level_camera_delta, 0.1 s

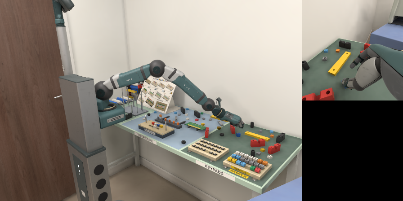R 483 579 1261, 45 77 45, 70 0 -71, 20, tips 15 23 124, 16 71 126, 7 44 74. Base. Camera 1518, -2 30 96, 100 6 0

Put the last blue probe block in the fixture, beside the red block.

R509529509499498499501t500500500i500500500m500500500 B500500500
